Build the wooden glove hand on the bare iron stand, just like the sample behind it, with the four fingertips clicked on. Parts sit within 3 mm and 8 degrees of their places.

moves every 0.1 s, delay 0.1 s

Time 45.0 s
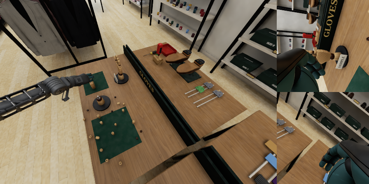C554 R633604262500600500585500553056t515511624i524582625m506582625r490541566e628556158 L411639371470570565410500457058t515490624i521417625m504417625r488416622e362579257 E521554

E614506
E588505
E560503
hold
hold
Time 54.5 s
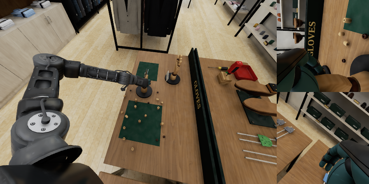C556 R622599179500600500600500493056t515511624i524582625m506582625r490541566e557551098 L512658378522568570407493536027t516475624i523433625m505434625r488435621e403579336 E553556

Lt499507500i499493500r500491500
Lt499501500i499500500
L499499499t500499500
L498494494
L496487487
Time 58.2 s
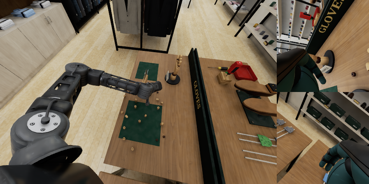C556 R622599179500600500600500493056t515511624i524582625m506582625r490541566e557551098 L530656364485579560405506469007t516470622i516439623m507457573r490460564e427596340 E553556

L516509496496481497500e532513498
L515509497496481497500e531514496
L515510497496481497500
L515511497495481497500
L515511497495482496500
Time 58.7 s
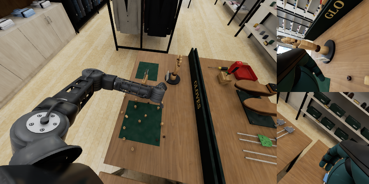C556 R622599179500600500600500493056t515511624i524582625m506582625r490541566e557551098 L537661361471584546421507439018t515476625i515430625m507457574r490460566e443604338 E553556

L514512497496482496500
L512513497496481497500
L512515497496481497500
L512517498496482497500
L510519499496482497500
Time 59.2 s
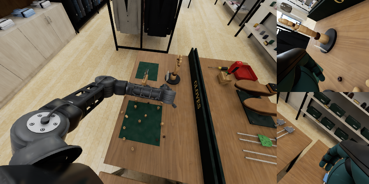C556 R622599179500600500600500493056t515511624i524582625m506582625r490541566e557551098 L544668359464589528446505416018t515477625i515430625m507457574r490460566e458611333 E553556

L506521499496482497500
L502522500496484497500
L499519500497488498500e511504492
L498514501498491498500
L499507501
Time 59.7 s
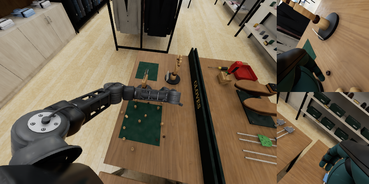C556 R622599179500600500600500493056t515511624i524582625m506582625r490541566e557551098 L546678358463592511473501404018t515477625i515430625m507457574r490460566e468615326 E553556

hold
L500500500500500500500
hold
L501500501500500501500
L501503501501501504500
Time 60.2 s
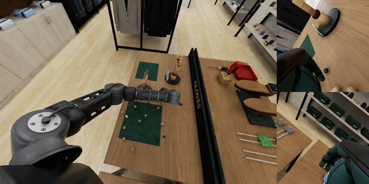C556 R622599179500600500600500493056t515511624i524582625m506582625r490541566e557551098 L546680358463593509477500403018t515477625i515430625m507457574r490460566e469616325 E553556

L502507500502501508500
L503511500503501513500
L503514500504501516500
L503515500505502518500
L502515500505502517500
